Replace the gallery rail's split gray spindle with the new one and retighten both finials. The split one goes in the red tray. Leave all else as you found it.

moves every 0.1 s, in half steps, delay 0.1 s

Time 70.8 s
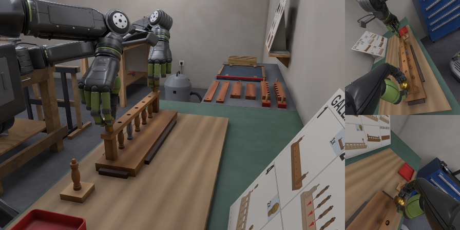C521 R465561402500600500488500401018t516531624i523563625m505564625r490540563l479539557e406504385 L486561485500600500497500600018t515468624i524434625m506436625r490460563l479461557e430537545

R497496498500414500500t501524491i499487496m500486494r500500497 L498496499500410500500t503473489m499514494e467484555
R498496496500410500500t501523491i498488496m501487495l500500498 L498496499500406500500r500500497l500500498
R498498496501408498500t500520493i498491497m500489496r500500497l500500498 L498496499498406499500t503475490i498512496m499513494r500499497l500500498
R498498496501408498500t499515495i499494498m500492497l500500498 L499496497498406499500t503478492i498511497m500511496l500500498
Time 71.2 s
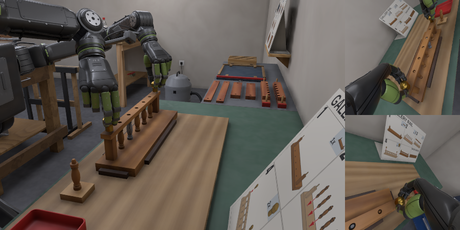C521 R465560402499600500550500414018t517530624i524563625m506564625r490540560l479540554e398502373 L486561485499600501435499576018t515469624i524435625m505436625r490460560l479460554e424534556

R499496497500406500500t499513496i499495498m500493497r500501497l500501498e456520424 L499496497500402500500t502480493i498510497m501509496r500499497l500499498
R499496497500402500500t498511497l500501498 L501496498500398500500t502481493m501508497
R499496497501402498500t498513496 L501496498500396500500t501483494i499509497r500499498e518460448
R497498498501402498500t499517495i499492498m500491497r500501499l500501499 L501496498500398500500t501484495i499508498m500507498l500499499
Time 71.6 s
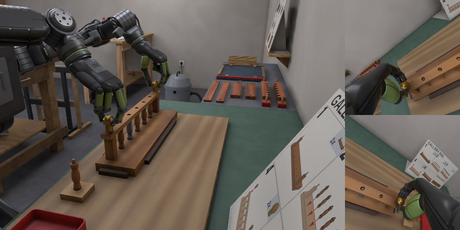C521 R465560402499600500595501469020t516529624i524563625m506564625r490541557l478541552e389506356 L486561484499600500401499512019t515470624i524435625m506437625r490459557l478459552e423527555

R498496499501406498500t500522492i499490497m499489495 L500496500500402500500t501482494m500507497r500499499
R499496497501412498500t500524492i498489497m499487495r499501499 L500496500500408500500t502480493i498508498m499508497r499499499e524474422
R499496497501426498500t500523492r499501499 L500496500500420500500i498507498m499507497
R499496497501450498500t500522492m500488495r499502499 L499496502502446501500t503480494e509480448
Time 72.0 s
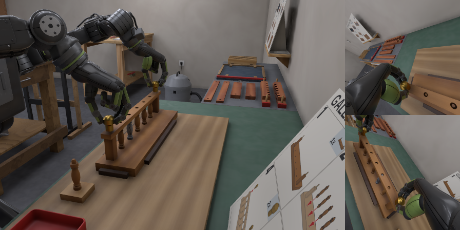C521 R465560402500600499593500536018t516530624i524564625m505564625r490542556l478542551e384517345 L486561484500600499417500444019t514470624i524436625m506437625r490457556l478458551e428520540

R500498500500476500500t499513496i499493498m500492497r500501500 L498496503502474501500t502488497i499504499m500504499e500478472
R500498500500500500500t500502499i500499499m500499499r500499500 L498496503500500500500t500498500i500501500m501501500
R500498500500526500500t500498500i500501500m500502500 L498498503500528500500t500502500i500498500m501498500
R498498499500556500500t500496500i500504500m500504500r500499500 L498498503502558501500t500504500i500496500m500496500r501500500
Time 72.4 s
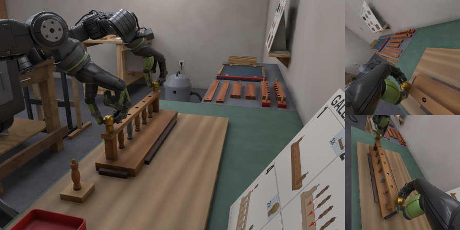C521 R465560402500600500588500547020t516529624i524564625m505565625r490542556l478542551e384520344 L486561484501600500425500434021t515472624i524435625m506436625r489457556l478458551e429517534

R499498502502578501500t500497500i500504500m500504500 L499498502502580501500m500496500e479510566
R498498503502588501500 L499498502499592502500i501498500m500497500
R498498503500594500500i500501500r500500501l500500501e525446553 L496498502499598502500
R499498502498596499500t500499500m500501500r500499504 L496500502500600500500
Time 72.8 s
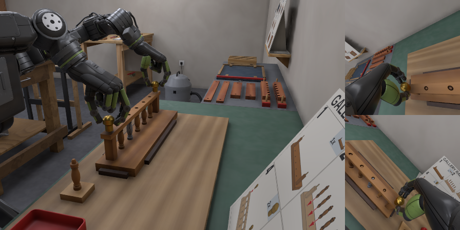C521 R465561401499600500599501489028t516526624i524569625m505569625r490541556l478542551e385513348 L486560484500600500401500489028t515475624i524432625m506432625r491457556l478458551e425520547

R499498502500596500500t499498500i500501500l501498505 L496500502500600500500t500501500m500499500r500502502l500501501
R500498500500594500500m501501500r500499507l500499503 L499500502499598502500i499499500r500502506l501502506
R500498500499592502500l501498505e545474583 L500500500499596502500m500498500r499500505l500501504
R497500501501592503500r500500504l500499504 L498498499500596500500r499501504l500501503
